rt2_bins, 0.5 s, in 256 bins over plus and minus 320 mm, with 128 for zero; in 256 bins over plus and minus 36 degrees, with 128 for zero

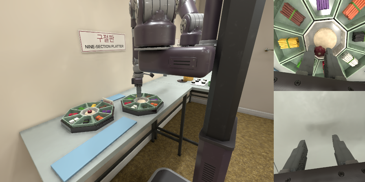R 301 -401 154, 0 -1 -100, -12 99 -1, 55. L 326 -52 74, 1 0 -100, -58 82 -1, 24. Base. Camera -167 553 372, 61 -72 -33, -77 -63 -4

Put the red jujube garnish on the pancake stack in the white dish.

0 128 128 128 128 128 128 106 122 128 127 129 129 132 193 128 128 128
